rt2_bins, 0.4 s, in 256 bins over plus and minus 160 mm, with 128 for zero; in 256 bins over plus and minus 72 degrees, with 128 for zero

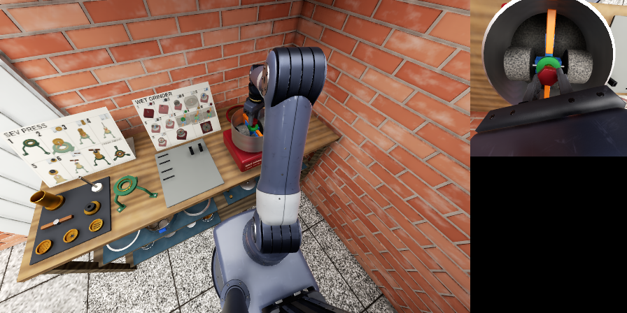R 542 -134 235, 1 1 -100, -48 88 0, 33. Base. Camera 10 132 757, 55 -18 -81, -31 -95 0

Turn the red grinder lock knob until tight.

0 128 128 128 128 128 76 255 128 128 128
